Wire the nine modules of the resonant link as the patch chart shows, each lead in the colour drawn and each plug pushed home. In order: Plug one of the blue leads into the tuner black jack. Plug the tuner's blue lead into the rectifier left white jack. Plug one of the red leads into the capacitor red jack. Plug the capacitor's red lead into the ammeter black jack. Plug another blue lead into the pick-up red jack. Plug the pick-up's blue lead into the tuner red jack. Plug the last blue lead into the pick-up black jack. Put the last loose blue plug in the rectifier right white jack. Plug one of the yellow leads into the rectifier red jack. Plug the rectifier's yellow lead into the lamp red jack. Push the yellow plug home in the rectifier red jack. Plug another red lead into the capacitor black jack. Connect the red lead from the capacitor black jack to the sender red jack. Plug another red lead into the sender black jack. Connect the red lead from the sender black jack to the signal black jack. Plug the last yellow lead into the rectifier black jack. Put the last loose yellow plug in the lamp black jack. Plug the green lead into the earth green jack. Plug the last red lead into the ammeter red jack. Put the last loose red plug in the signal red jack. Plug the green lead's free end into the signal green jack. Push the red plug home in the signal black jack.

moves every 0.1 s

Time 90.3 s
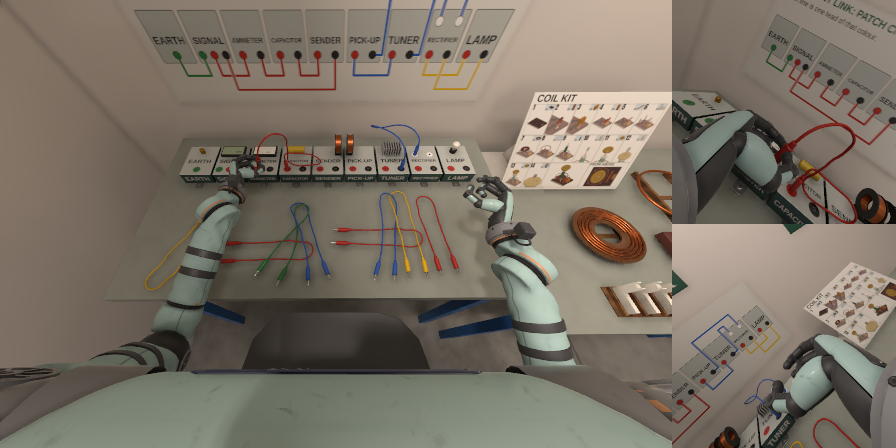C559 R577595331437501578578500563011t514523591i514557591m505536562e591616213 L451614367571518568569501428000t514470589i516454591m505462553e420620250 E500555

L502528507505499494500
L501523513503500496500
L500516517502500498500
L499508519
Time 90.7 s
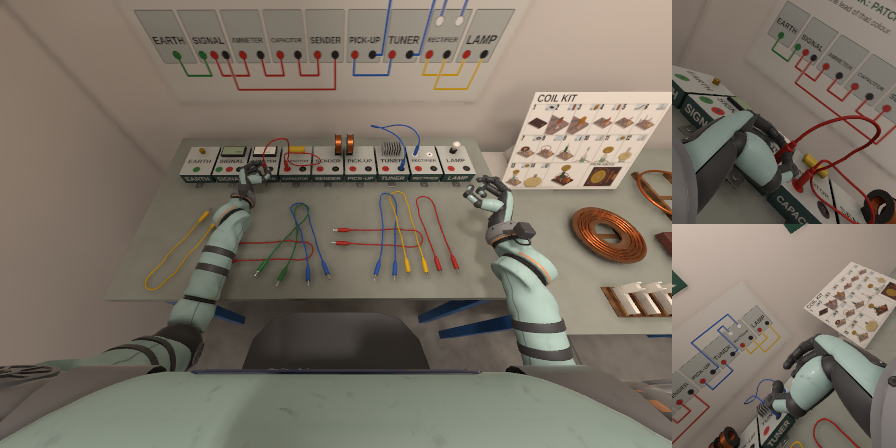C559 R577596331437501578578500563011t514523591i514557591m505536562e591616212 L452624373571511569570500428000t514470589i516454591m505462553e426621253 E500555

L499501519
L499498519
L499498516
L500498511
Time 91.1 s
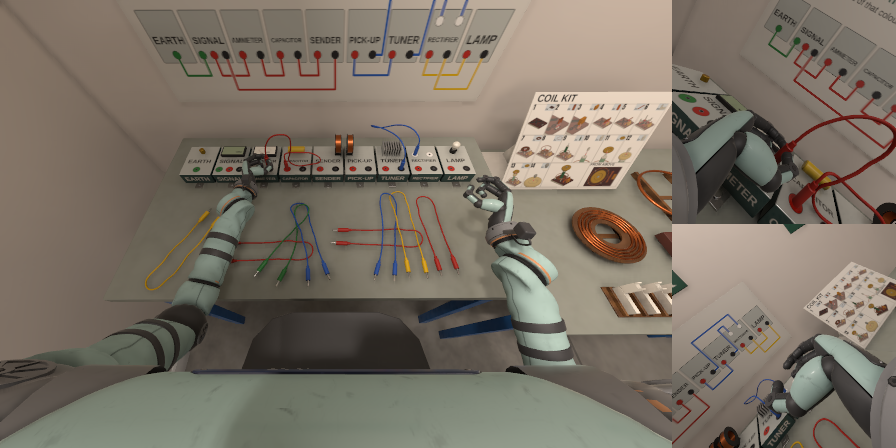C559 R577595331437501578578500563011t514523591i514557591m505536562e591616212 L452624381571511569570501428000t514470589i516454591m505462553e426619262 E500555

L500498506
hold
hold
hold
L499501498
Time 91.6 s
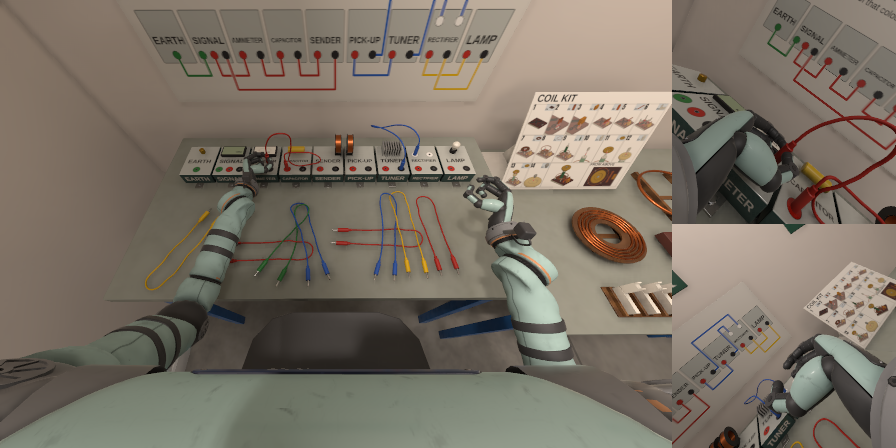C559 R577595331437501578578500563011t514523591i514557591m505536562e591616212 L452624383571511569570500428000t514470589i516454591m505462553e427618263 E500555

L500504498
L500505498
L500505499
L500504499
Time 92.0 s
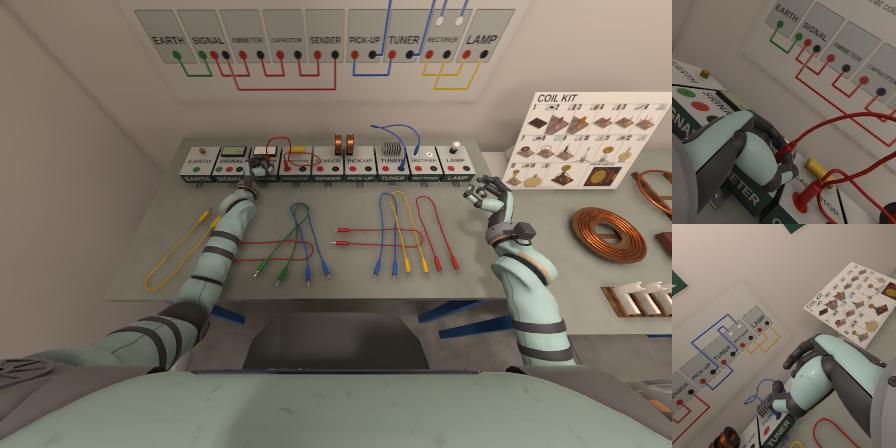C559 R577595331437501578578500563011t514523591i514557591m505536562e591616212 L452627382571511569570500428000t515470589i516454591m505462553e427618263 E500555

L500502499
L499501499
hold
Lt504481489i504519485
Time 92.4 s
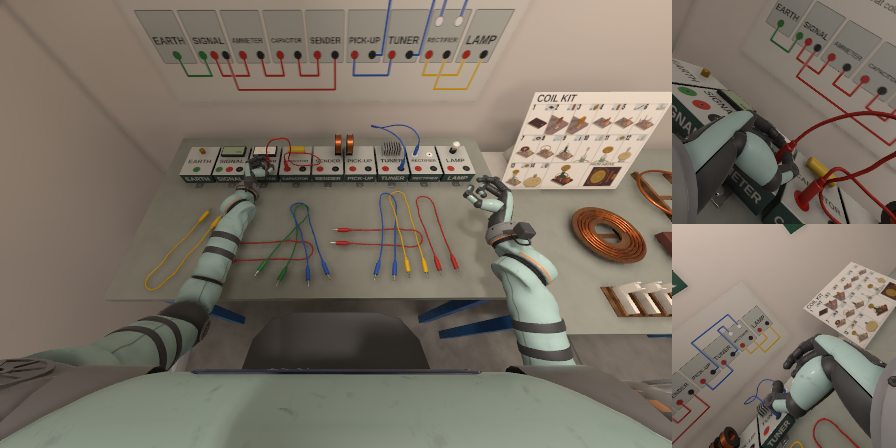C559 R577596331437501578578500563011t514523591i514557591m505536562e591616213 L452627382571511569570500428000t515470589i516454591m505462553e427618263 E500555

hold
hold
L499500499498500502500
L498502499495500505500
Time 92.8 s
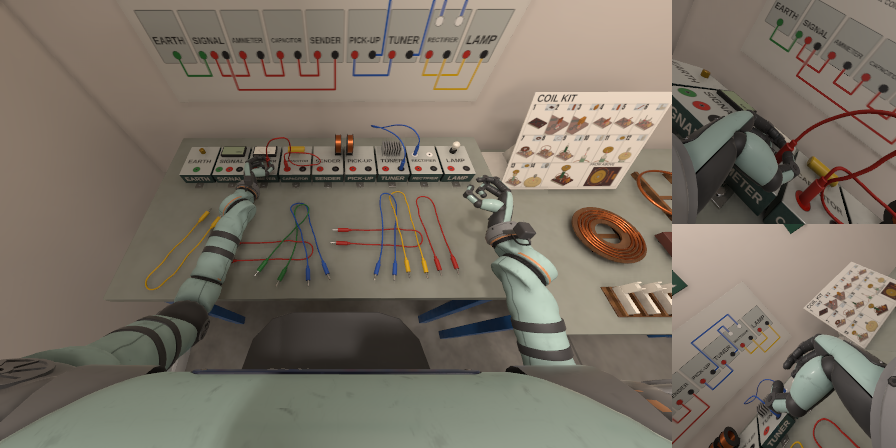C559 R577596331437501578578500563011t514523591i514557591m505536562e591616212 L452628382571514569570501428000t516471589i516454591m505462553e427618263 E500555

L498504498492500508500
L497505498491500508500e490497501
L498506499494500505500e493498502
L498508499e498499501
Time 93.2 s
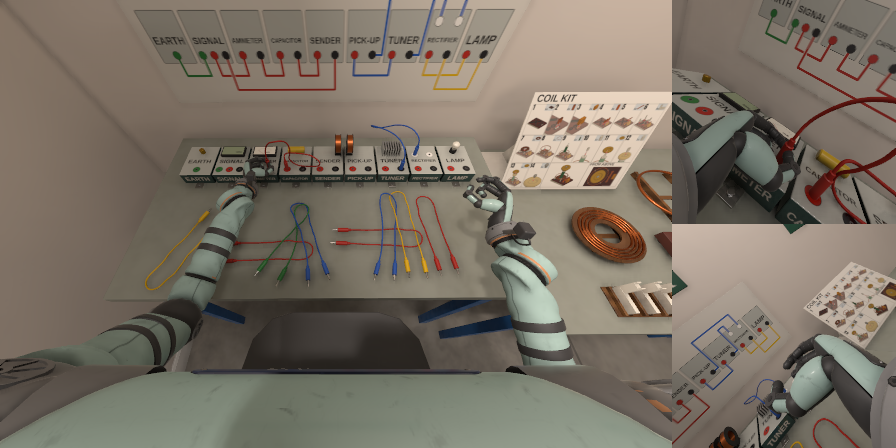C559 R577596331437500578578500563011t514523591i514557591m505536562e591616213 L451630382569527567570500428000t516470589i516454591m505462553e424617264 E500555

L499510499t502482491e501501500
L499511499e503501499
L499511499e503501499
L499509499e502501499
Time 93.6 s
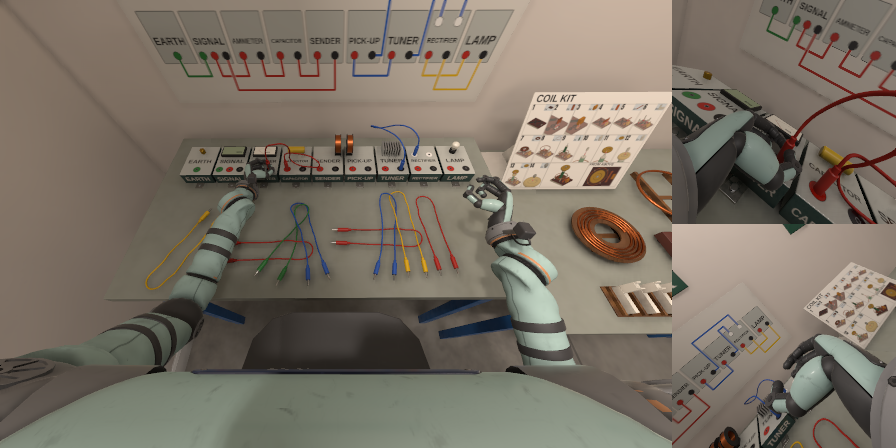C559 R577596332437500578578500563011t514523591i514557591m505536562e591616213 L451632383569527567570501428000t519470589i516454591m505462553e424617265 E500555

L499509499t499481489i504519486e502501499
Le502501499
hold
hold
L500502499
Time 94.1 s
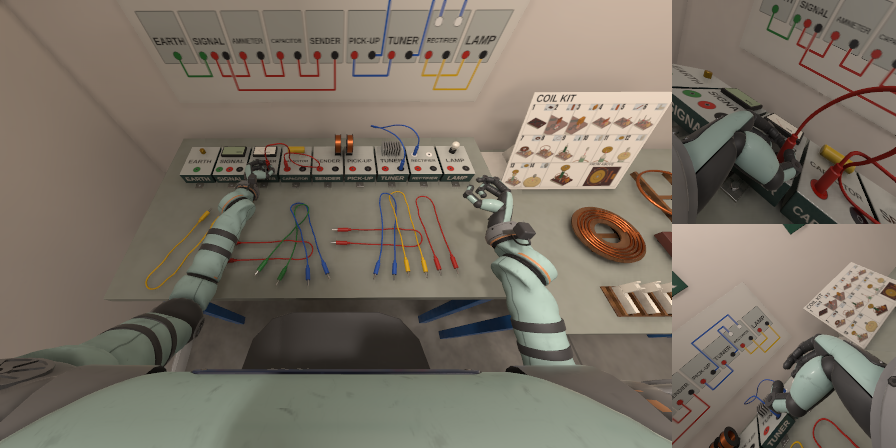C559 R577596332437500578578500563011t514523591i514557591m505536562e591616213 L451633383569527567570501428000t519470589i516453591m505462553e424617265 E500555

L500499499t499486492i503515490
L500499499t500495498i501506497
Lt501501500i501500500
Lt501501500i500499500
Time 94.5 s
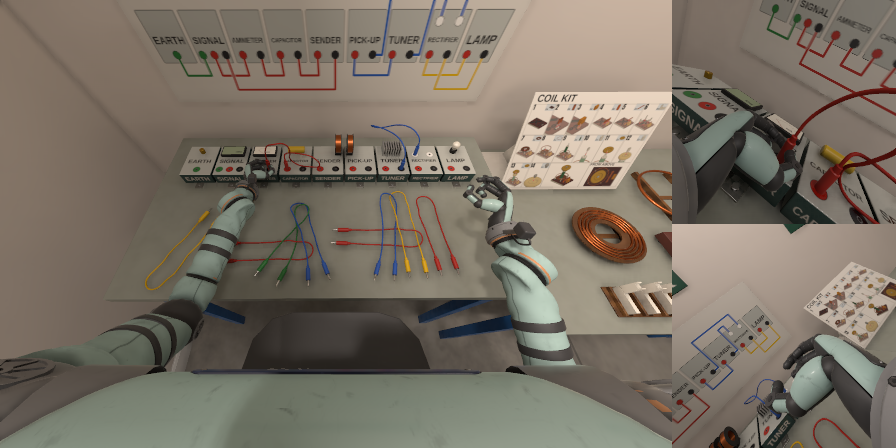C559 R577596331437501578578500563011t514523591i514557591m505536562e591616212 L451632382569528567570500428001t519471589i516452592m505462553e424617264 E500555

L501499499t500502500i500499500
Lt500502500i500499499
Lt499506500i499494499m500500501
Lt497507501i498492499m500501505
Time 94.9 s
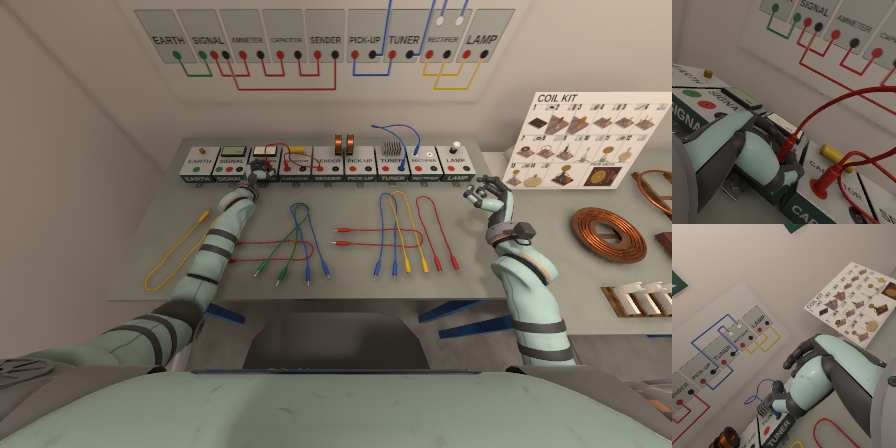C559 R577595331437501578578500563011t514523591i514557591m505536562e591616212 L451633382569528567570500428008t518475589i515448591m505463553e425617264 E500555

Lt496504501m500500505
Lt497501501i499497500m500500505
Lm500500505
L497497497t499499500
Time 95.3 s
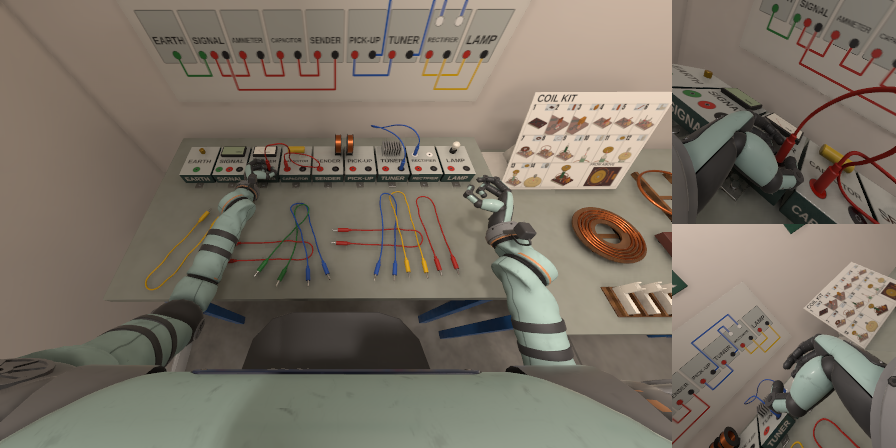C559 R577595331437501578578500563011t514523591i514557591m505536562e591616212 L451632382569527567570500428012t515478590i514443591m505463560e425617264 E500555

L494495494m500500503
L490493489
L487490484m500500501
L486485480
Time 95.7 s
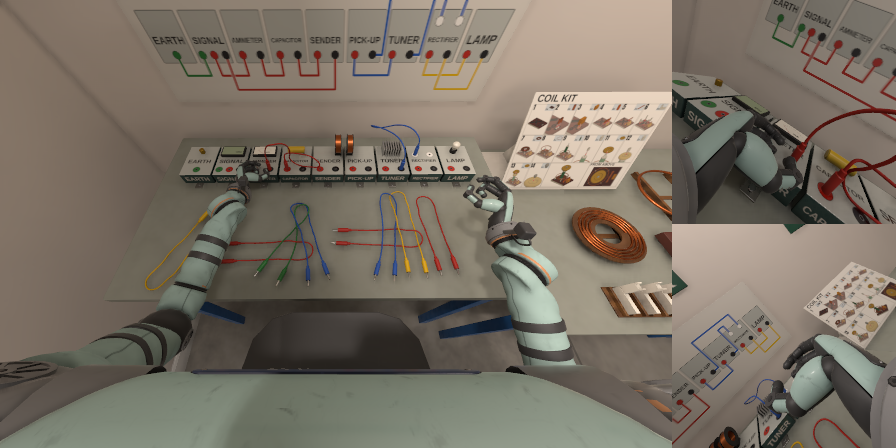C559 R577595331437501578578500563011t514523591i514557591m505536562e591616212 L446629376569528567570500429012t515477590i514443591m505463562e420618259 E500555

L487481477
L489476475e480499478
L491472473e481498478
L492471472501500500500e485498476
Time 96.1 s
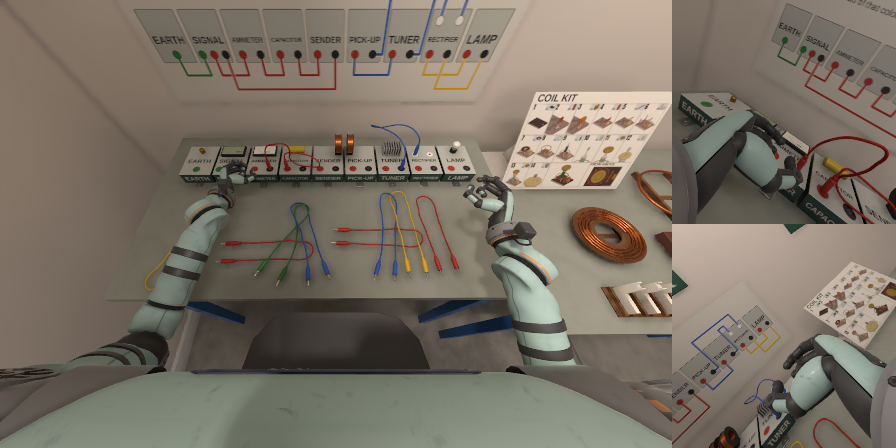C559 R577595331437501578578500563011t514523591i514557591m505536562e591616212 L442618365569528567570500429012t515477590i514443591m505463562e412618250 E500555

L492471470503499498500e487498474
L490472467505499496500e491499470
L488473465506498495500e495500465
L487474463508498493500e499500462
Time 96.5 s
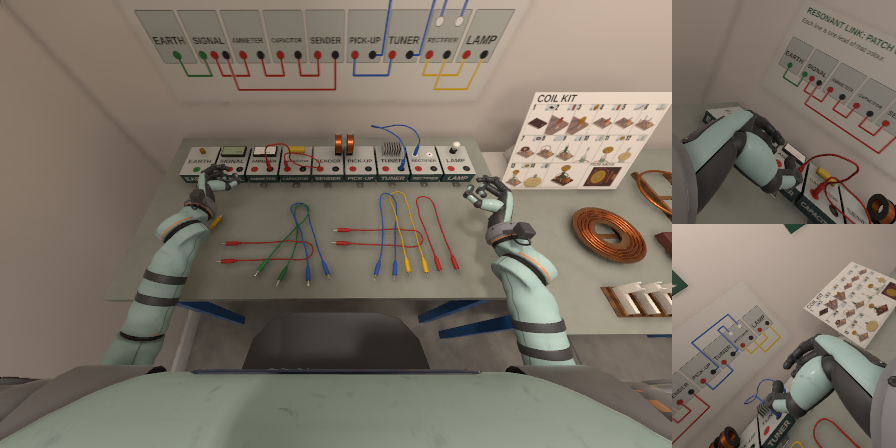C559 R577596331437501578578500563011t514523591i514557591m505536562e591616212 L437607351568519571572501431012t515477590i514443591m505463562e408617236 E500555

L486475462509498492500e502500460
L486476463509497492500e505498462
L487478467508497493500
L491483476506498495500
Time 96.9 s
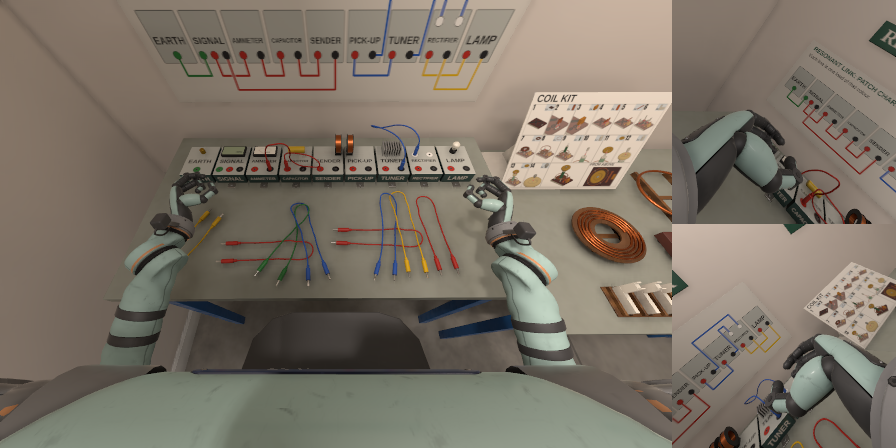C559 R577595332437500578578500563011t514523591i514557591m505536562e591616213 L431597336566504575575500434012t515477590i514443591m505463562e409616220 E500555

L495489485504499496500
L497494493
hold
L500499500501500500500
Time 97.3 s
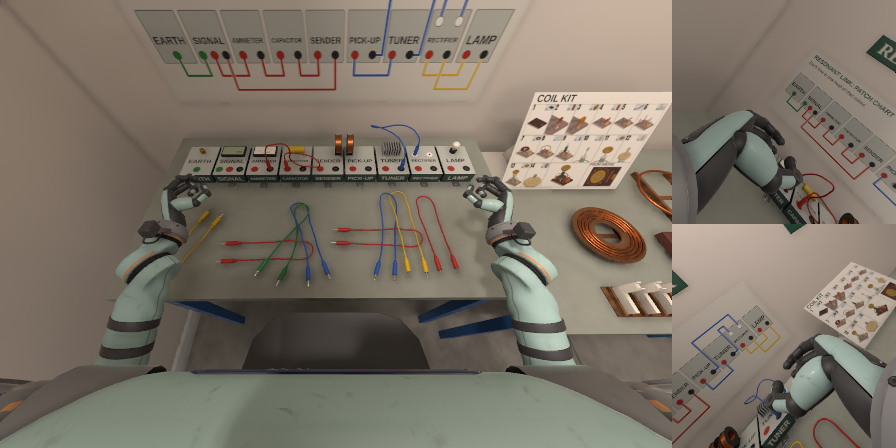C559 R577595331437501578578500563011t514523591i514557591m505536562e591616213 L430595334566500575575500434012t515477590i514443591m505463562e410616216 E500555

L500499500
L500499500
hold
hold
L500499500
hold
L500499500
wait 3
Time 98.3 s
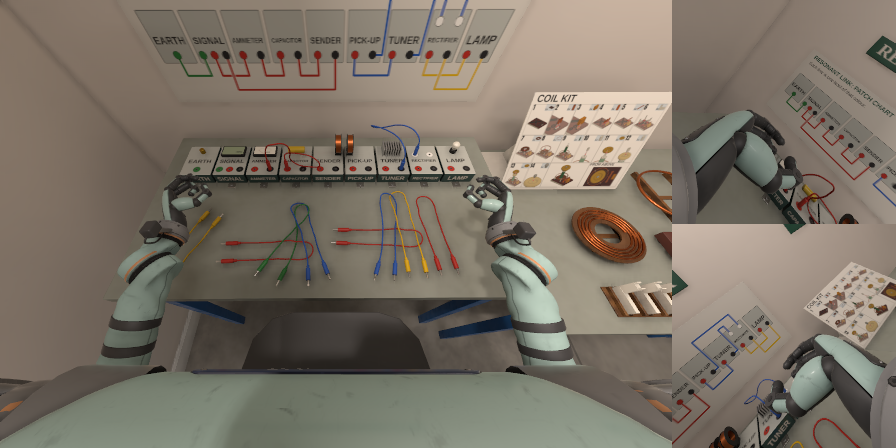C559 R577595331437501578578500563011t514523591i514557591m505536562e591616213 L430595334566500575575500434012t515477590i514443591m505463562e410616216 E500555

R497498501500499498500
R490498505499497492500
R481498510498493484500e512498518
R473498514497488476500e517497526
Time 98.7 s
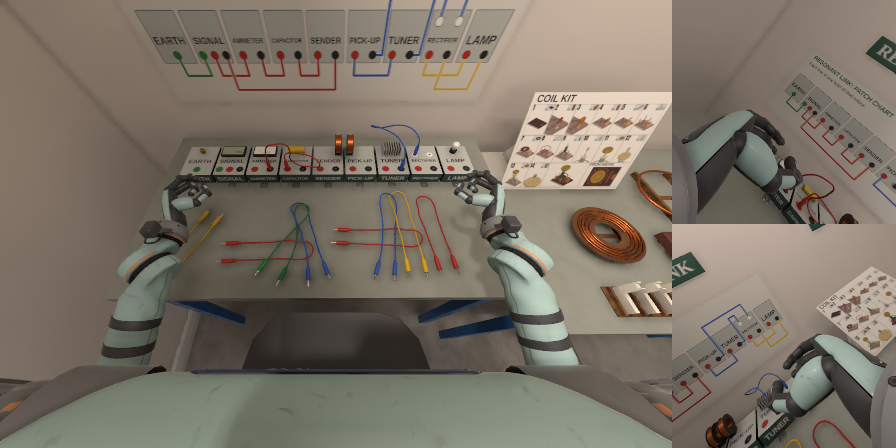C559 R570596335433514573572488569011t514523591i514557591m505536562e594616217 L430595334566500575575501434012t515477590i514443591m505463562e410616216 E500555

R465499515497484468500e522494535
R459500513498479460500e525490541
R458501508500474452500e527484546
R461503502502470447500e529478549
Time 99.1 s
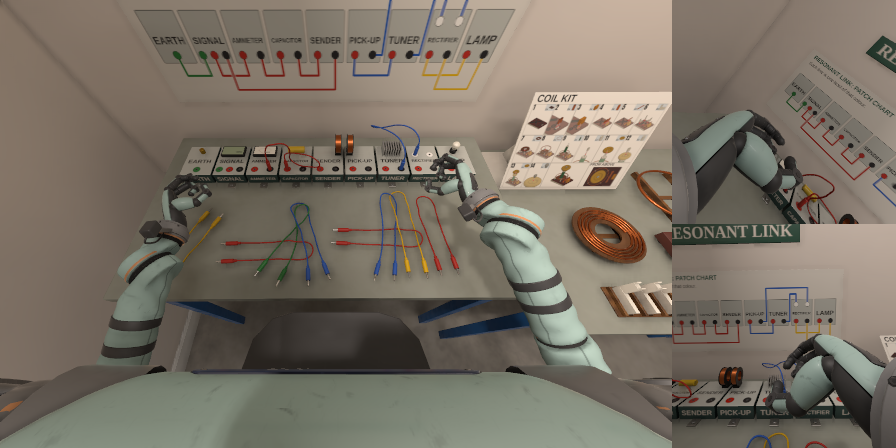C559 R553598339436559549526456586011t514523591i514557591m505536562e603612234 L430595334566500575575500434012t515477590i514443591m505463562e410616216 E500555

R468505497505466444500e528473550
R477505493508463443500e526468548
R487503490510462445500e523464543
R497501489510463450500e519464537
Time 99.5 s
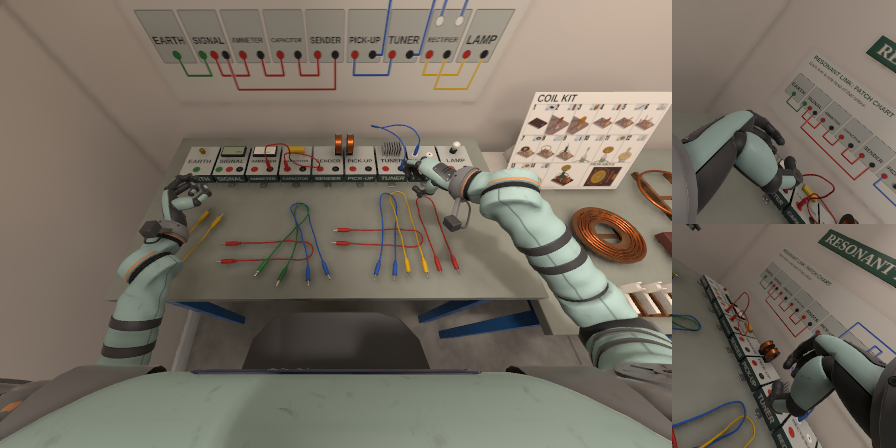C559 R546602336481591536442460571011t514523591i514557591m505536562e614600253 L430595334566500575575500434012t515477590i514443591m505463562e410616216 E500555

R504499490509465456500e516466531
R507498492507470464500e512470525
R508497495505476473500e508476518
R506496496503484482500e505484511
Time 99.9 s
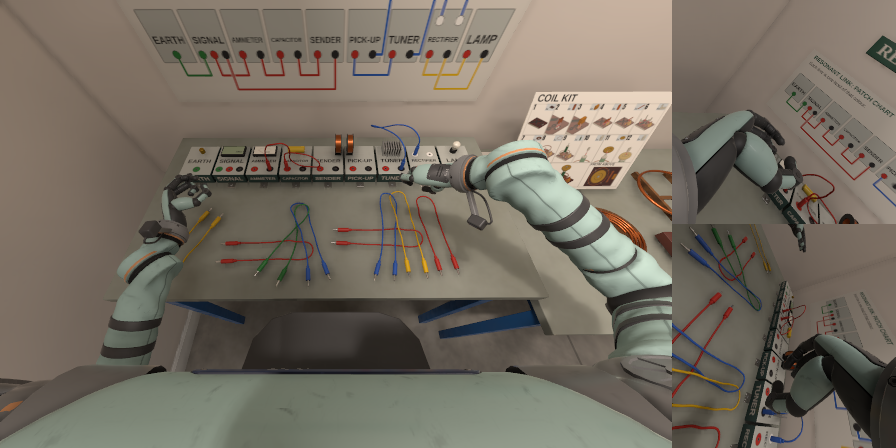C559 R550602334511589543407493536011t514523591i514557591m505536562e619588263 L430595334566500575575500434012t515477590i514443591m505463562e410616216 E500555

R503497498501493491500
R501498499500498498500
hold
hold
hold
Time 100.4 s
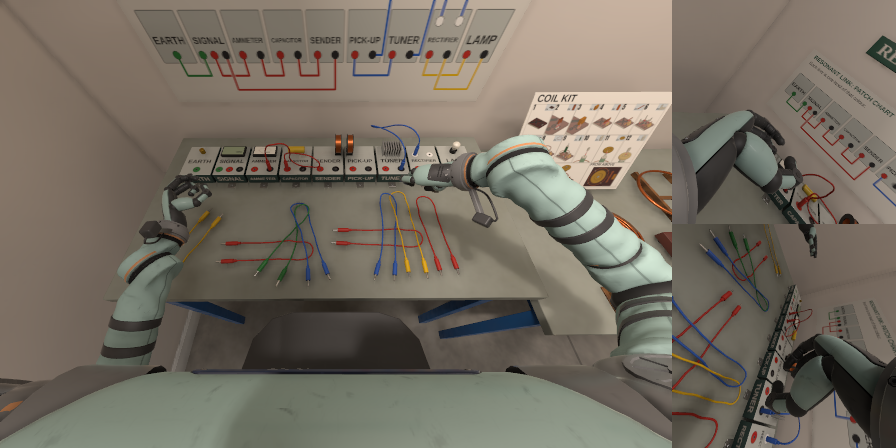C559 R550601334513589544406497533011t514523591i514557591m505536562e620586265 L430595334566500575575500434012t515477590i514443591m505463562e410616216 E500555

hold
R499499499
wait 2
R499498498
hold
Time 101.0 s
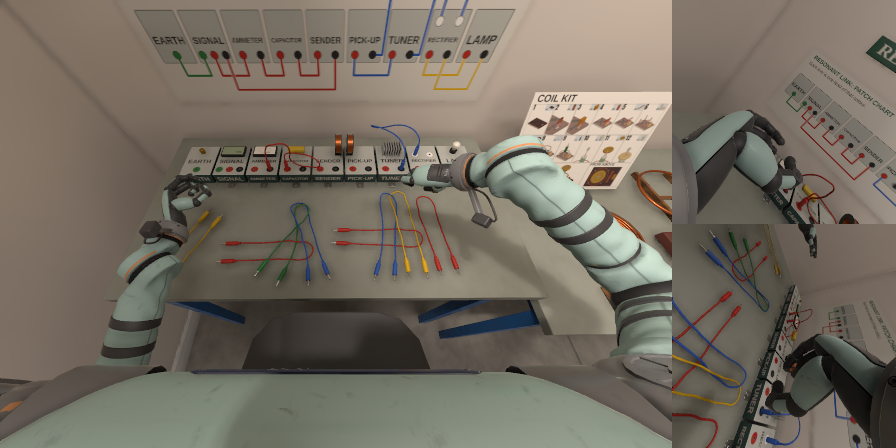C559 R550601333513589544406497533011t514523591i514557591m505536562e620586265 L430595334566500575575500434012t515477590i514443591m505463562e410616216 E500555

hold
hold
R496501499500497498500
R485507499499490495500e490505512
R470513497497479492500e480509524
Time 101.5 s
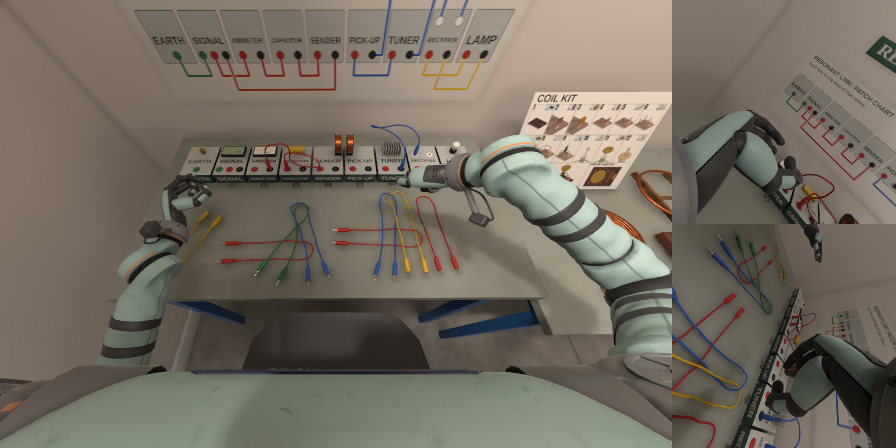C559 R547603333513589544404501526011t514523591i514557591m505536562e618587268 L430595334566500575575501434012t515477590i514443591m505463562e410616216 E500555

R454517493497466488500e469509535
R439519487499452484500e457506545
R426519479501439481500e444500552
R420517468504427480500e432491555
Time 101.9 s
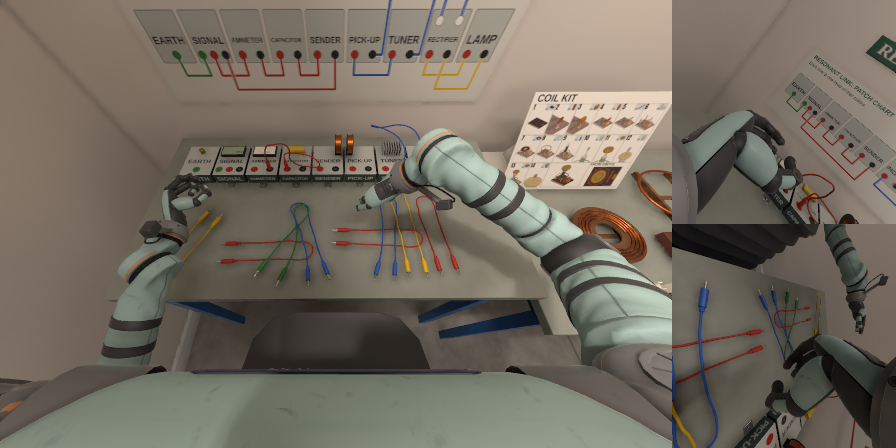C559 R521612328501588548413524458011t514523591i514557591m505536562e599589287 L430595334566500575575500434012t515477590i514443591m505463562e410616215 E500555

R421514459506417479500e423481552
R430512453507410479500e416471544
R445512452505409478500e415463532
R462512457502413477500e417459519
